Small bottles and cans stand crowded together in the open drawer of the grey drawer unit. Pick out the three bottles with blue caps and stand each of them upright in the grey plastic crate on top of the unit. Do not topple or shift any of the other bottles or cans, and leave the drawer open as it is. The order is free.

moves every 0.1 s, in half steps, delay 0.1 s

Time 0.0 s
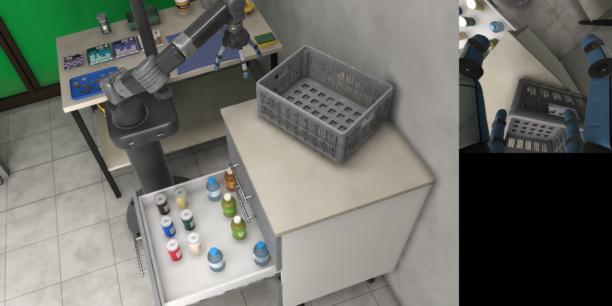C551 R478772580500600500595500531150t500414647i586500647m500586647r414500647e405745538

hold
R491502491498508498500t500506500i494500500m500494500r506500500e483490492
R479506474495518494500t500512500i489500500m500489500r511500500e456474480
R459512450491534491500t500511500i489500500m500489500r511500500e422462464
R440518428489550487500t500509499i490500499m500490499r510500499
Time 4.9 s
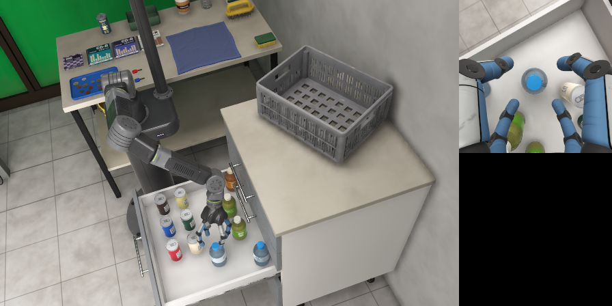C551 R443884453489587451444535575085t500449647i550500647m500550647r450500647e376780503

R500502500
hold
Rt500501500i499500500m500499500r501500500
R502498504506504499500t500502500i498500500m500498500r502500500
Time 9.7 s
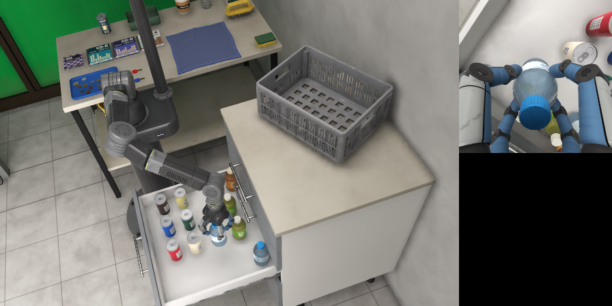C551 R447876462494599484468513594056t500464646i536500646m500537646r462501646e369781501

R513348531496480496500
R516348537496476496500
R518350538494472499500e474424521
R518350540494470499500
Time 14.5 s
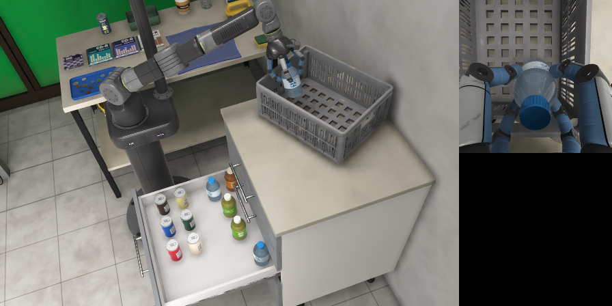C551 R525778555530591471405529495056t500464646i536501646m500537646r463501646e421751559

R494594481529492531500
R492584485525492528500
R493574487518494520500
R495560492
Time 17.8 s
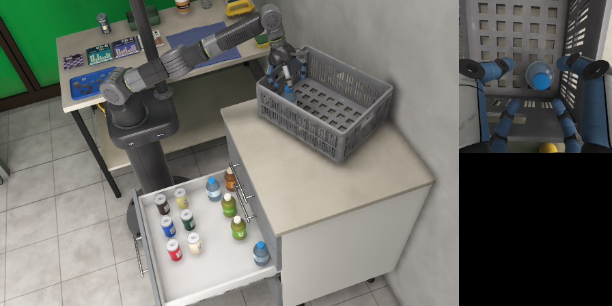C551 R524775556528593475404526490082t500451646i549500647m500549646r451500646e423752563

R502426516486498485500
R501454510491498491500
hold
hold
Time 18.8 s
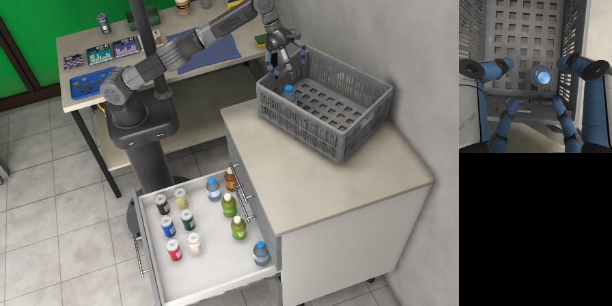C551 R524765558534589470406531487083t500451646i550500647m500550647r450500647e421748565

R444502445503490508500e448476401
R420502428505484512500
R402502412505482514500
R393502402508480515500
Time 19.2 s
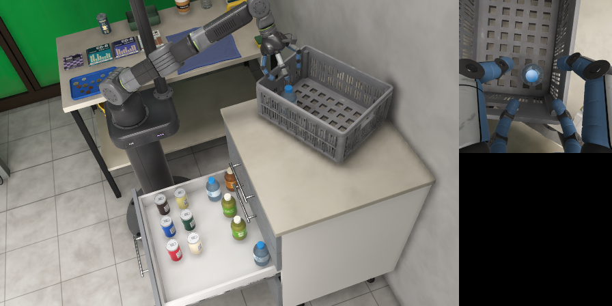C551 R516766550532591473406528483084t500450646i550500647m500550647r450500647e411744549

R389502399508480515500
R387502397508478517500
R387502397508478517500
R387502397508478517500
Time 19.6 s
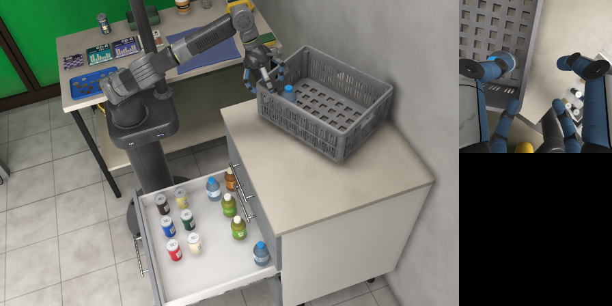C551 R499766535527594480406521473084t500450646i550500647m500550647r450500647e396741534

R387502395508478517500e415506432
R387504395508478517500
R387512397508478515500
R385522403508476515500
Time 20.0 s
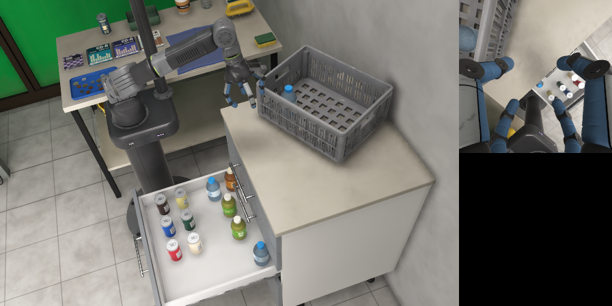C551 R482767519521597486408515463084t500450646i550500647m500550647r450500647e382742524

R387544413507472511500
R390564425507468509500
R400590444506466503500
R414610463506464497500e391568439
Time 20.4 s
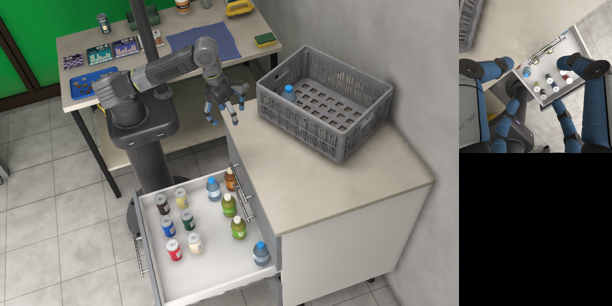C551 R464774506517598493414511450084t500450646i550500647m500550647r450500647e367746515

R428626485507464493500
R444636504507466489500
R456642519507468487500
R462644526505468485500
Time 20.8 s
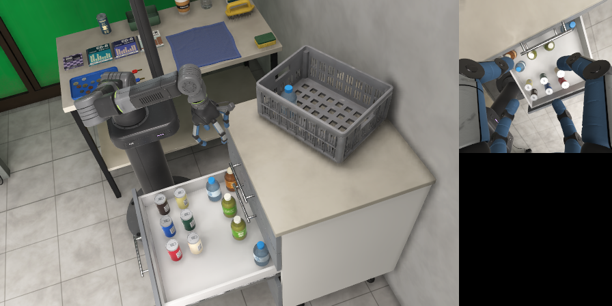C551 R453793503521598499426515435084t500450646i550500647m500550647r450500647e351759507

R467646532506468483500e423596472
R469646533506468483500e427602477
R469646533506468483500e432604483
R471646533504468483500e435604491
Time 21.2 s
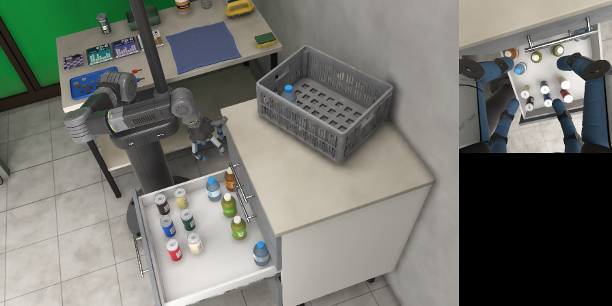C551 R449815508529596506439523424084t500450646i550500647m500550647r450500647e339773503

R471646533504468483500e437602496
R471646533504468483500e442602504
R469646533506468483500e445602510
R469646533506468483500e447602515
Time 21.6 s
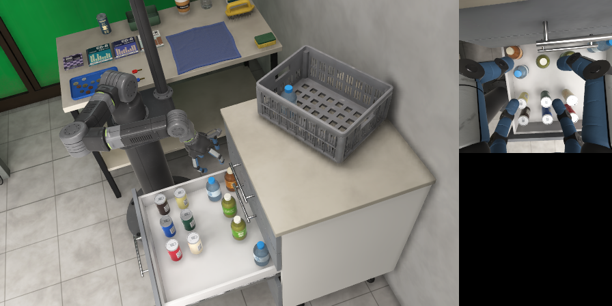C551 R444838513535593514455529415084t500450646i550500647m500550647r450500647e330789503

R469646535506470483500e450598521
R470646537505470485500e454592525
R468642541503474486500e457584529
R466638544501476488500e461576530
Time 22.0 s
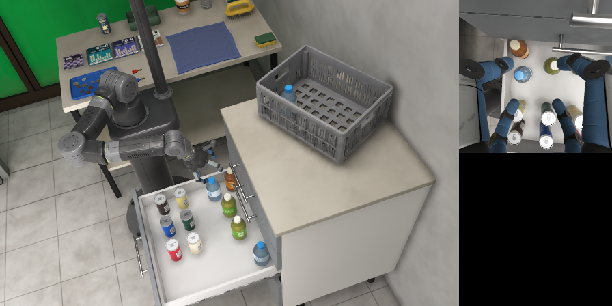C551 R440860519540589523472535410084t500450646i550500647m500550647r450500647e323804506

R464626544499480490500e463566530
R464614544499484492500
R470592539497488494500e478522516
R477570531498492496500e488494503
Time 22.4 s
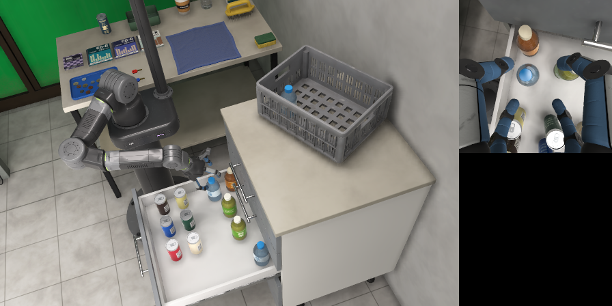C551 R435880525542587527484536408084t500450646i550500647m500550647r450500647e317813511

R486542520e498482496
hold
hold
hold
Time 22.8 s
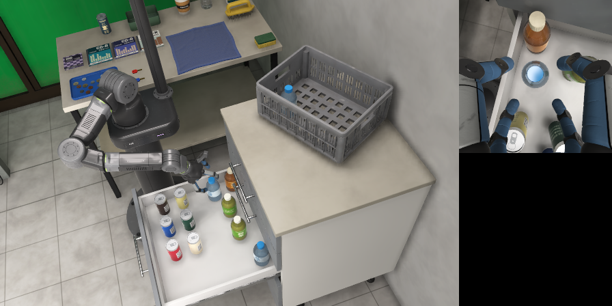C551 R432887529542586527487535407084t500450646i550500647m500550647r450500647e317810510

hold
R502516502
R504532504
R509550505
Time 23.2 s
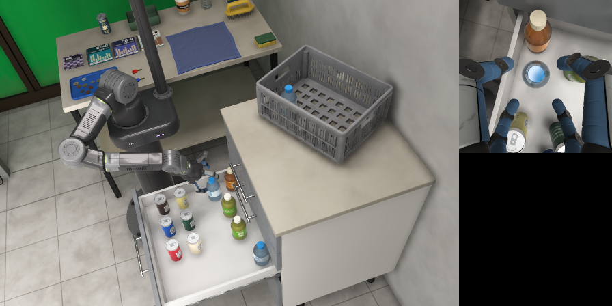C551 R433888529542586527487535407084t500450646i550500647m500550647r450500647e317811510

R511560507
R511564507e527518491
R511566509e535508486
R511568507
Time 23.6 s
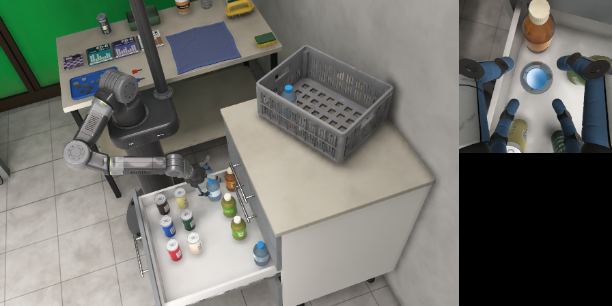C551 R434898530542586527487535407084t500450646i550500647m500550647r450500647e321814509

R511566509500500502500t500503501i497500500m500497500r503500500
R509560507t500505501i495500500m500495500r505500500
R509548507m500495500r505500500e529508491
R504532504t500505500i495500500m500494500r506500500e519502492
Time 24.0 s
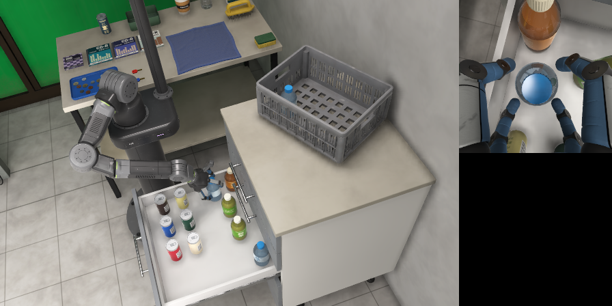C551 R436907531542587527487536408077t500454647i547500647m500547647r454500647e326816508

Rt500506500i495500500m500494500r506500500e514496495
Rt500506500i495500500m500494500r506500500
R500502500t500506500i494500500m500494500r506500500
Rt500501500i494500500m500499500r506500500
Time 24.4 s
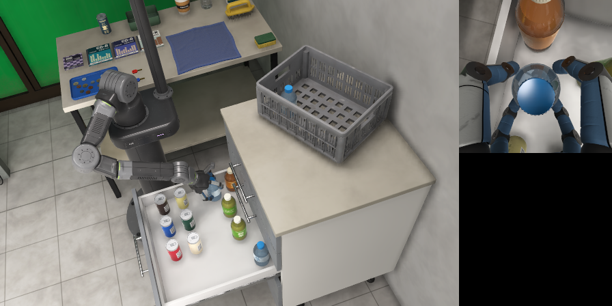C551 R436909531542587527487535407066t500459647i542500647m500541647r460500647e328816507

Rt500505498i494500498m500494498r506500498
Rt500513496i483500495m500482495r517500495
Rt500520493i473500490m500472490r527500490
Rt500521492i470500489m499469488r530500488
Rt500520493m499470489
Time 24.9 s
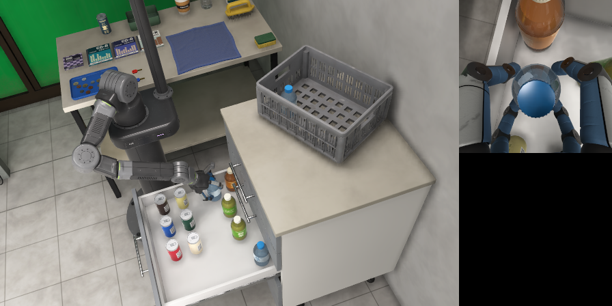C551 R436909531541587527487535407062t500462646i540500646m501540646r462500647e328816507

hold
hold
R502478500
R502454500
R502426500e485464495
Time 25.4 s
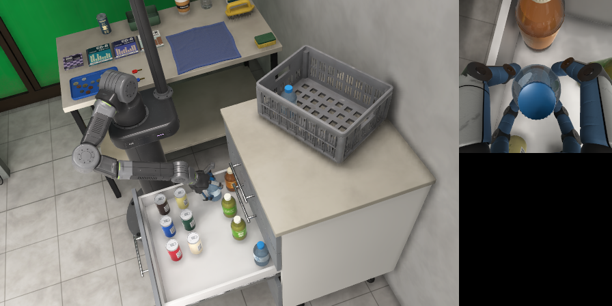C551 R436908531541587527487535407062t500462646i540501646m501540646r462500646e327814507

R500410500502500500500
R501394492504500500500
R502384484506500501500i472498490r528502489e483446496
R505376471506500503500e487446495
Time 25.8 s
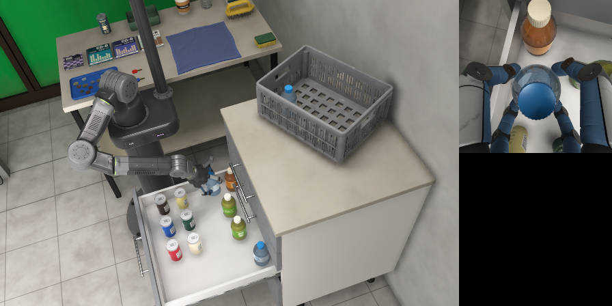C551 R436894531542587528486536408062t500462646i540501646m501540646r462500646e324807506

R508368465509500505500e492448497
R512362463507502505500e498446496
R516356464504504504500
R519350468502506504500
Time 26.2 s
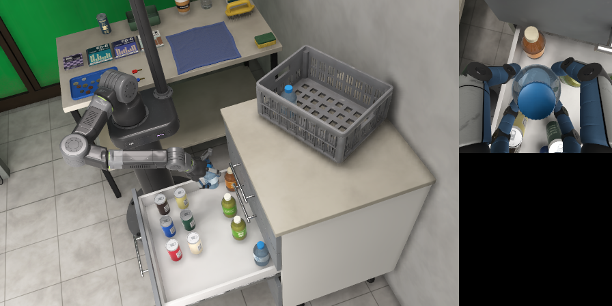C551 R438874526540587531485539409062t500462646i540500646m501540646r462500646e323798505

R523348471500508504500
R526346477496510502500
R526346481494510503500e518428498
R526346483494510503500
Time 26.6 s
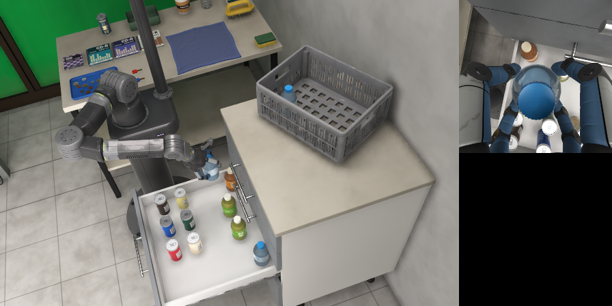C551 R441851521540587528480538410062t500462646i540500646m501540646r462500646e325786505

R526346483494512503500
R528346483492512503500
R528346483492512503500
R528344483492512501500
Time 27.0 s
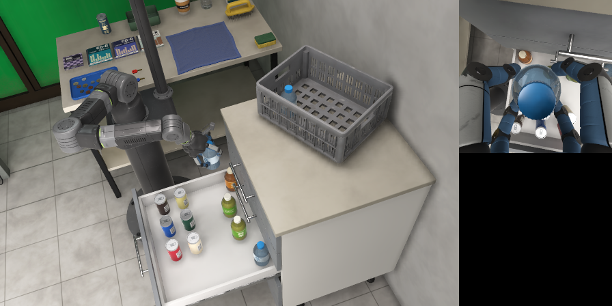C551 R445827518540589523474534410062t500462646i540500646m501540646r462500646e329775505

R526344483494512501500
R526344483494512501500
R528346483492512503500
R528346483492512503500m498470489
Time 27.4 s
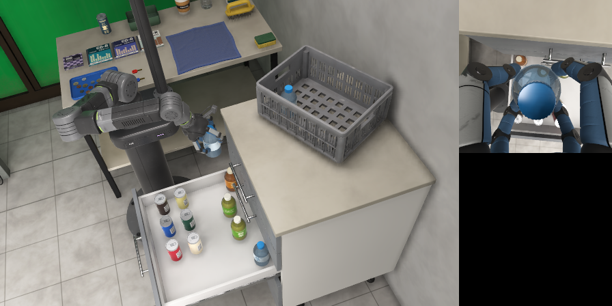C551 R449803515540590517468531411062t500462646i540500646m501540646r462500646e335763507

R528346483492512503500
R529346485492512503500
R535346486494512501500
R548352493494516499500
